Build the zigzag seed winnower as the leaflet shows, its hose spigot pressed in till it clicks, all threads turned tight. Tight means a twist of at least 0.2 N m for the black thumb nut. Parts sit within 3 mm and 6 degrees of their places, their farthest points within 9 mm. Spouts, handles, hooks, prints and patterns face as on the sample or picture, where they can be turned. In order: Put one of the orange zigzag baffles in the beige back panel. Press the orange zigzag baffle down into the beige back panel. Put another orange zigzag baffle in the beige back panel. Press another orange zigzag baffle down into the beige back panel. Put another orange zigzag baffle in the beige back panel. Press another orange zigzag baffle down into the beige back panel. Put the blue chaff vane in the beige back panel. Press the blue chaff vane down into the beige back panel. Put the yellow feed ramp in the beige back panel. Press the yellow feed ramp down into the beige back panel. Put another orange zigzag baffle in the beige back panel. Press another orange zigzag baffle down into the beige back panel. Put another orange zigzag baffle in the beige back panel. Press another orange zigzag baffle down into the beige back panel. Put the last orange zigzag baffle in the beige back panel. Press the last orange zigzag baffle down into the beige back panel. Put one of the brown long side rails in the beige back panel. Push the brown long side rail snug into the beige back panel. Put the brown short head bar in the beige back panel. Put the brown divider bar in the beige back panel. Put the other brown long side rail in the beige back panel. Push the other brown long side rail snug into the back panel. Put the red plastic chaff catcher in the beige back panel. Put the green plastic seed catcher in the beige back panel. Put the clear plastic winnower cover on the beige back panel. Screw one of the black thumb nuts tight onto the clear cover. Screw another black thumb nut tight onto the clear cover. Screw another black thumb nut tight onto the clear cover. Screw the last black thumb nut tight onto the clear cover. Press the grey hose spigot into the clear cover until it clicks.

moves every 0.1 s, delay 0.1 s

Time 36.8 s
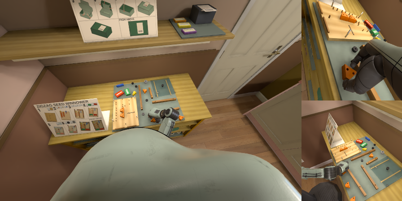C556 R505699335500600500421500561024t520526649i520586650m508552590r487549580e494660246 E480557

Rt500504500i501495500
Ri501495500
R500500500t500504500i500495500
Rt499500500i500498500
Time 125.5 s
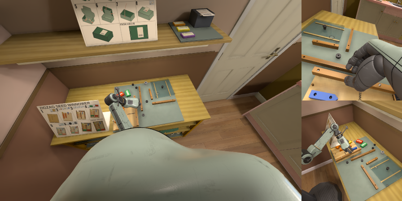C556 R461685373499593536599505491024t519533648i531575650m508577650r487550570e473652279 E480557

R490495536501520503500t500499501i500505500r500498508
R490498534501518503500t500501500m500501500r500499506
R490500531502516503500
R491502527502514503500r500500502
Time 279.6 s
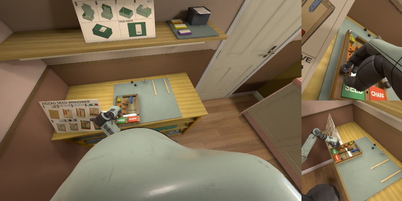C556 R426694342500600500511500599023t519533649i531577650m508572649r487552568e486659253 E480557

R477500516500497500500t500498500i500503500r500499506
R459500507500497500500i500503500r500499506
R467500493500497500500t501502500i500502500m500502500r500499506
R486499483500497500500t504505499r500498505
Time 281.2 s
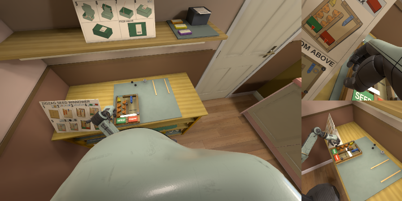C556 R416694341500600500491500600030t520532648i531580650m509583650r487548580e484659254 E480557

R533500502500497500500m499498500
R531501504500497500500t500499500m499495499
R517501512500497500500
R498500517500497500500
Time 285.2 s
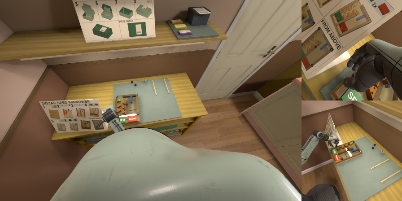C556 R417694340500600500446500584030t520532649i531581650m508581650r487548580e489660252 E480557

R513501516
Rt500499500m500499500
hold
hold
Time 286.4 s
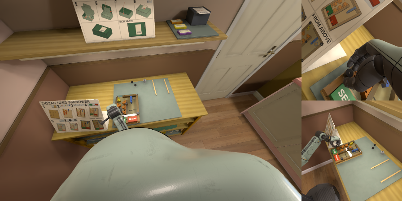C556 R420694344500600500444500583030t520531649i531581650m508581650r487548580e488659253 E480557

R523499504500505500500
R512499509500504500500
R492500512
R472500500
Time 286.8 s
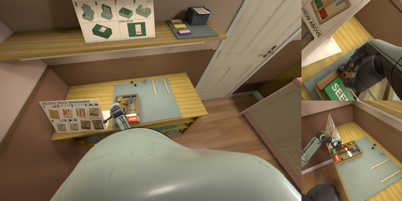C556 R423694347499600500449500586030t520531649i531581650m508581650r487548580e487659254 E480557

R462501483
R476500475
R498499477t503506499
R516500492t500502500
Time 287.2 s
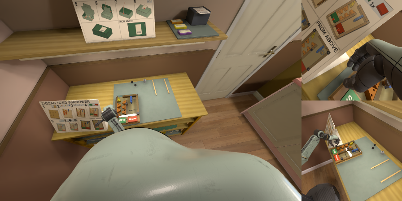C556 R415694339500600500449500586031t520531649i531581650m508581650r487548580e488659252 E480557

R524500508
R528501516
R526501517m499494498
R511500517
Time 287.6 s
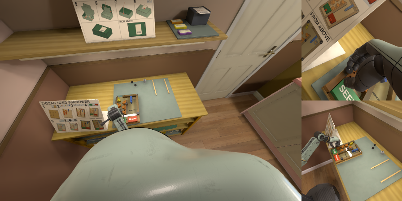C556 R425694344499600500449500586032t519532649i532584650m508581650r487548580e490660250 E480557

R492500515i499495500m500499500
R472500500i500499500m500501500
R463500483
R477499475
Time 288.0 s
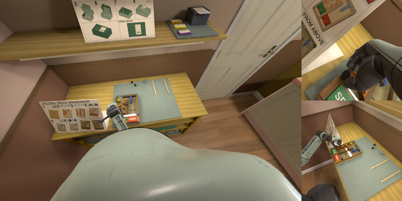C556 R416694344500600500449500586034t516527649i531580650m508581650r487548580e486659254 E480557

R498499478t505505499
R516501492t501501499
R524500508
R528501516
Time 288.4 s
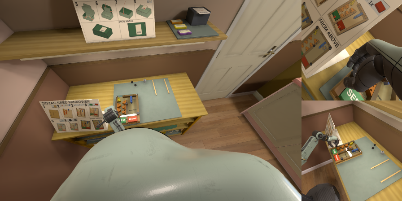C556 R420694341499600501449499586032t520532648i531581650m509586651r487548580e489660251 E480557

R526501516m499494499
R511500517
R492500515i499495499m500499500
R472500500i499499499
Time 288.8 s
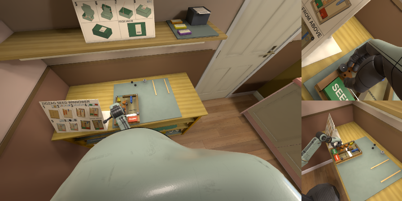C556 R423694348499600500449500586030t519532648i531581650m508580650r487548580e487659254 E480557

R463501482m500501500
R477500475i500501500
R498499478t504505500
R515500492
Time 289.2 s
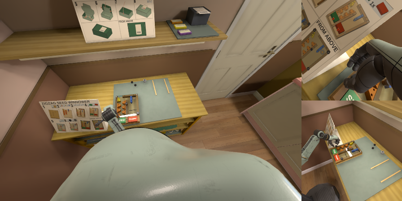C556 R415694339500600500449500586031t519531648i531581650m508581650r487548580e488659252 E480557

R524500508
R528501516
R526501517m499494498
R511500517i499497500m500497499
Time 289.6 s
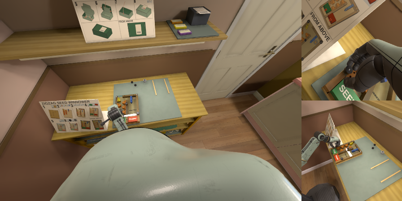C556 R425694344499600500449500586031t520532649i531584650m508581650r487548580e490660250 E480557

R492500515t500499500i499495500m500499500
R472500500i500499500m500501501
R463500482
R477499475t502502500
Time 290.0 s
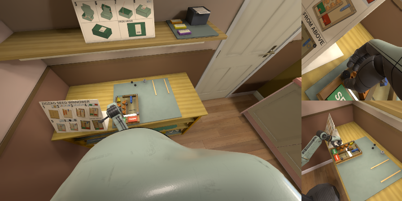C556 R416694344500600500449500586034t517527649i531580650m508581650r487548580e486659254 E480557

R498499478t503505500
R516500492
R524500508
R528501516m500497499
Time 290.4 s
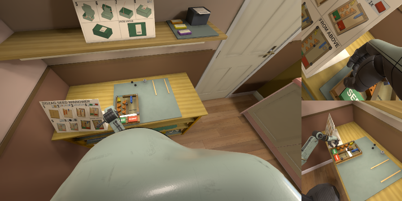C556 R419694341499600501449499586032t520532649i531581650m509586651r487548580e489660251 E480557

R526502517m500494498
R511501518m500497499
R492500515i499495499m500499500
R473499500i500499500m500501500
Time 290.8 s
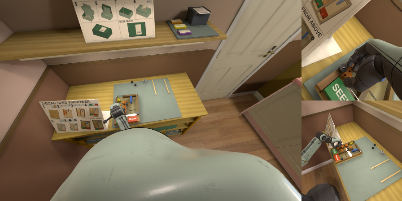C556 R423694347499600500449500586029t520532649i531581650m508580650r487548580e487659254 E480557

R464500482m500501500
R477500475
R497499478t505505499
R515500493t501501500
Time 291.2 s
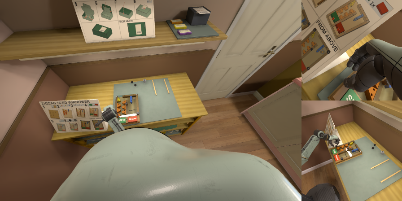C556 R415694339500600500449500586030t520532649i531581650m508581650r487548580e488659252 E480557

R524500508
R528501516
R527502517m499494499
R511500517
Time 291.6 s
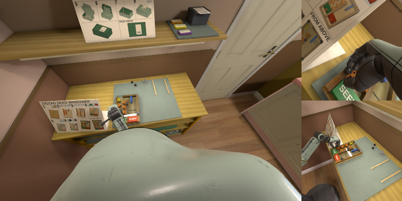C556 R425694344499600500449500586032t520532649i532584651m508581650r487548580e490660250 E480557

R492499515i499496499
R472499500
R463501483
R477500475
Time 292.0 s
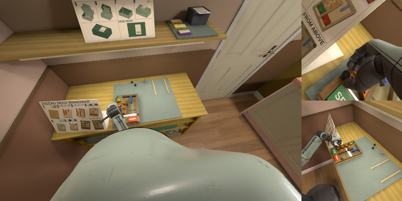C556 R416694344500600500449500586034t516527649i531580650m508580650r487548580e486659254 E480557

R497499477t504506499i500501500
R515500492t501501499
R525500508
R529501516m499498499
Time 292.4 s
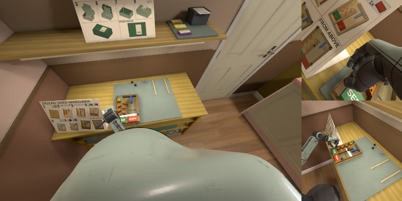C556 R419694341499600501449499586033t520532648i531581650m509586652r487548580e489660251 E480557

R527501517m499494498
R511500517i499496500
R492500515
R472500500
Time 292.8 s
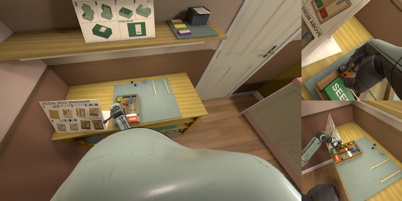C556 R423694347499600500449500586030t520532648i531580650m508580650r487548580e487659254 E480557

R463500483
R477499475t502502500
R497499479t504506500i500501500
R513500497t501502500
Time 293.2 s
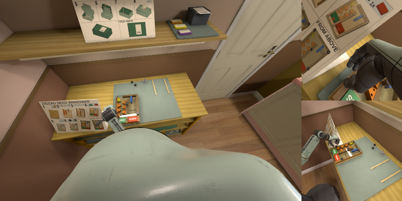C556 R415694339500600500449500586030t520531648i531580650m508580650r487548580e488659252 E480557

R518500515500498500500
R513500516500489500500t499499500
R504500507500480500500
R500499501500485500500
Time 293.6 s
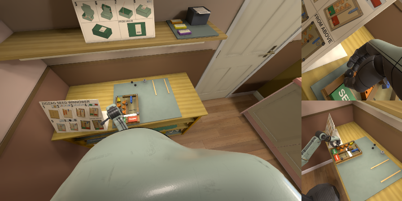C556 R420694343500600500436500577030t520532648i531581650m508580650r487548580e488659253 E480557

R500499499
hold
R500500500500500500500
R500501500500498500500
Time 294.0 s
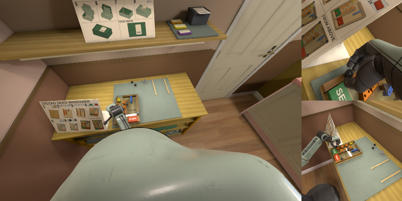C556 R420694343500600500432500574030t519531648i531581650m508580650r487548580e488659254 E480557

R500501500500488500500
R500500500500478500500
R500499501500474500500
R501500501500473500500
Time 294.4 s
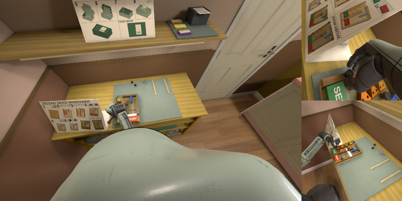C556 R420694343500600501415500552030t519531648i531581650m508580650r487548580e487659258 E480557

R500500500499473500500
R500500500499475500500
R500499500500484500500
hold
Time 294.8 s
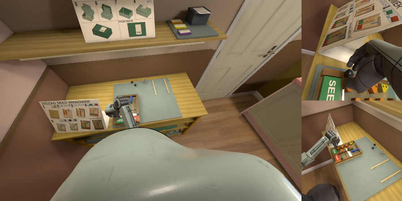C556 R420694343500600500402499520030t519531648i531581650m508580650r487548580e484657266 E480557

hold
R500500500
hold
R500501500
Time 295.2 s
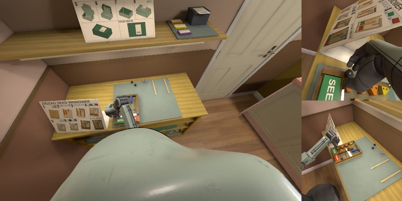C556 R420694343500600500402500520030t519531648i531581650m508580650r487548580e484657266 E480557

hold
R500501499
hold
R500500500
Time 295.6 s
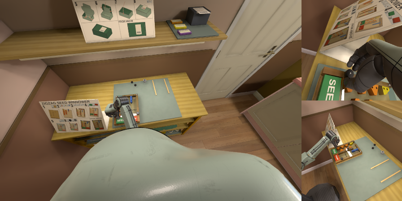C556 R420694343500600500402500520030t519531648i531581650m508580650r487548580e484657266 E480557

hold
Rt500503500i500496500m500497500
Rt500504500i500494500m500495500
Rt500504500i500494499
Rt500504500i500494499m500495500
Rt500499500i500495500m500495500
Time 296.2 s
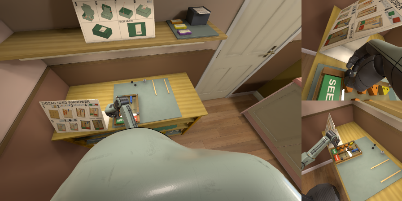C556 R420694343500600500402500520022t519534649i531575650m508576650r487548580e484657266 E480557

Rm500495500
Rt500506499i500499500m500498499
Rt502520495i499494498m499494497r500500497
Rt503531489i498489495m499489494r500500496
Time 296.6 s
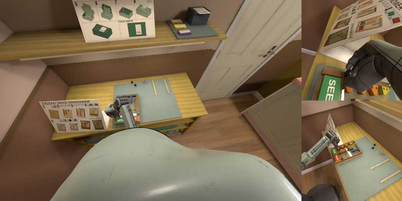C556 R420694343500600500402500520019t519535649i531572650m508573650r487548580e484657266 E480557

Rt504533487i497487494m499486493
R499500501500507500500t503532488i497485494m499484493r500500496
R500500501500519500500
R500500501500527500500r500500497
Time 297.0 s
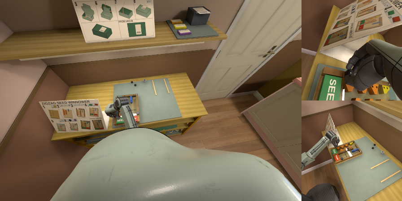C556 R420695343500600500404500528015t520538648i530571649m508573649r487548574e485658263 E480557

R500500501500530500500r500501497
R501500501500530500500
R501500501501530500500r500501497
R501501501501530500500
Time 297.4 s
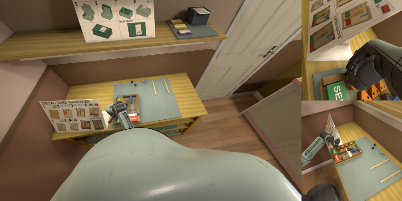C556 R420695343500600499425500567015t520538648i530571649m508573650r487549571e488659254 E480557

R501500501500530500500r500501497
R501500501500530500500
R501501501500530500500
R501500501500530499500t503531488r499502499
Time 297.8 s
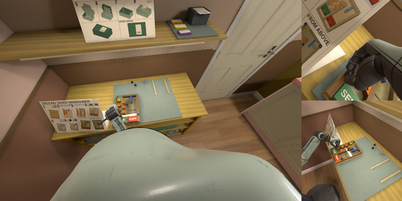C556 R420695343499600500463500593015t519538648i530571649m508573650r487550568e488659252 E480557

R501500501500531499500
R502500501500527500500
R502500500500520500500
R502500500500512499500
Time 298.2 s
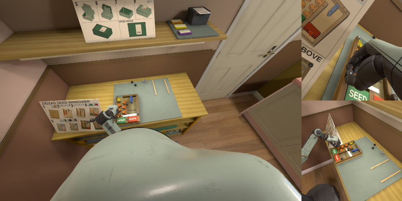C556 R420695343499600501503499600015t517538648i530570649m508573650r486552567e484659255 E480557

R502500500499505499500
hold
hold
R503500500499511500500
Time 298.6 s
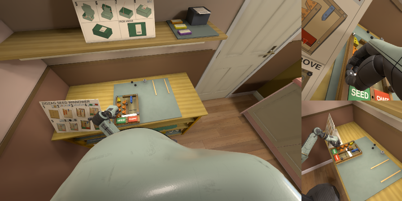C556 R420695343500600501511499599015t517538648i530570649m508573650r486552567e482659255 E480557

R503500500499522500500t507531488i498488495m499483492
R502501500499525499500
R502500500499524499500
R502500500499521499500
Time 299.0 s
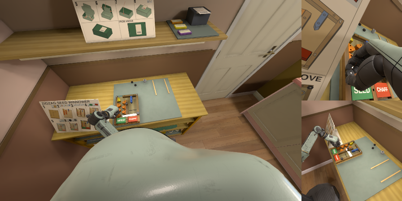C556 R420695343500600501539500592013t515539648i531569649m507573650r486552567e475657260 E480557

R503500500499516499500t510531488
R503500499499509500500
hold
hold
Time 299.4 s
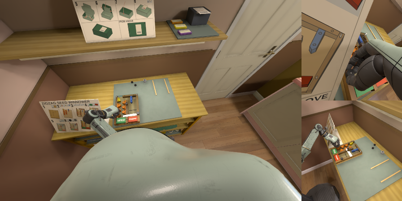C556 R420695343499600501556500583013t515539648i531569649m507573650r486552567e472656262 E480557

R503500499499504499500
R503500499499508499500t511530488i497488495
R502500500499512499500
R503500499499513500500
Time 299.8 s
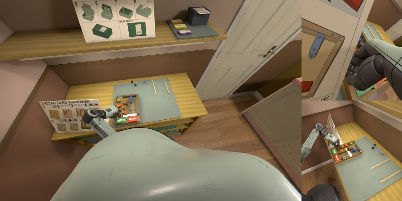C556 R420695343500600501562499578013t515539648i531569649m507573650r486552567e469655264 E480557

R503500499499508500500t512530488i497487495m500483492
hold
hold
R502500499500501499500t506516496i498493498m500491497
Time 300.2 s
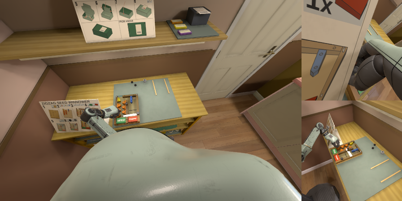C556 R420695343500600501569500572013t516539648i531570649m508573650r486552567e468654265 E480557

Rt499500500i500499500m499500500
R502500499499501500500i500501500
R501500499498502500500t500500499m500501500
Rt501500499i500501499
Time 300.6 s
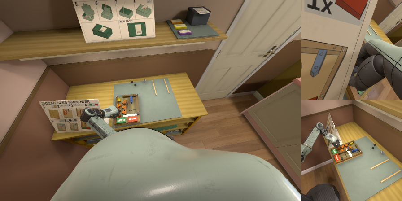C556 R420695343500600501570499571017t515536648i531571649m507574650r486552567e467654266 E480557

Ri500501500m500502500
Rt501496500i500505500m500505499r500500501
Rt503493501i500510501m500508500r500498505
Rt503494501i499511500m501506500r501497508
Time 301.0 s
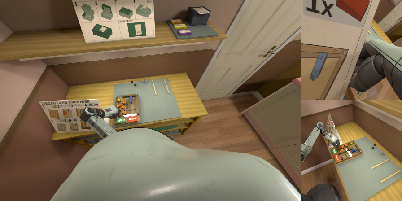C556 R420695343501600500571500570023t515534648i532575649m507577650r486552568e467654266 E480557

Rt503497501i499506501r501497508
R500500500500498500500r500499506
R501500500500495500500r500499505
R501500500500488500500i500499500
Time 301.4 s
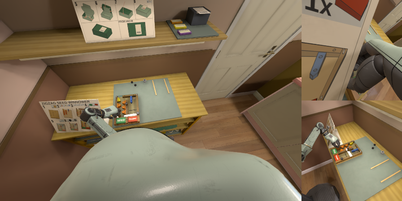C556 R420695343501600500569500572034t519530649i531583650m508582650r486549577e468654265 E480557

R501500500500478500500
R501500500500471501500
R500500500500469501500
R500500500501469500500
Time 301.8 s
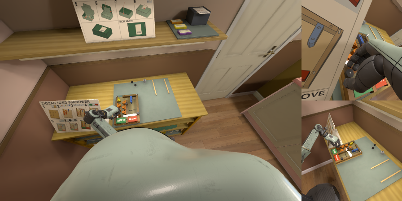C556 R420695343500600500540500591033t519530649i531582650m508582650r487548580e477657259 E480557

R500500500501468500500
R500500500500468501500
R500500500500469501500
R501500500500470501500
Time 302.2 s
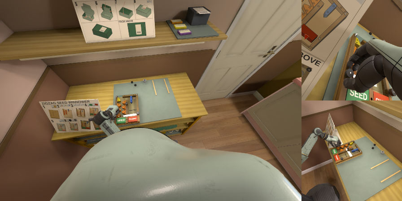C556 R420695343500600500493500600033t519530649i531582650m508582650r487548580e485659254 E480557

R501500500500470501500
R500500501501470501500
R500500500500470500500
R500500500500475500500
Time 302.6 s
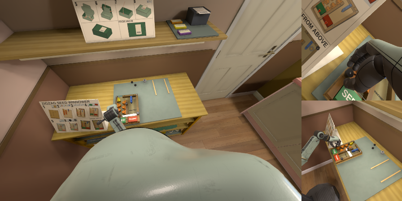C556 R420695343500600500449500586033t519530649i531582650m508582650r487548580e488659253 E480557

R500500501500487501500
hold
R500500500500500500500
hold
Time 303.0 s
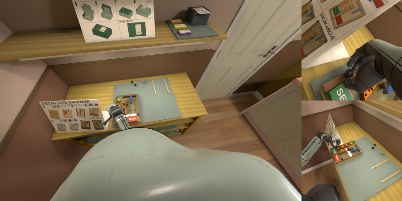C556 R420695344499600500435499576033t519530649i531582650m508582650r487548580e488659253 E480557

Rt501503500i500497500m500497500
Rt501505500i500494500m500495500
Rt500505500m500495500
Rt500505500i500494500m500495500
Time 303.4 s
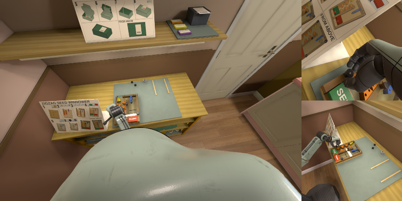C556 R420695344500600500435499576026t520533649i531578650m508579650r487548580e488659253 E480557

Rt500504500i500494500m500495500
Rt500499500i500494500m500495500
Rt500499500i500499500m500495500
Rm500495500
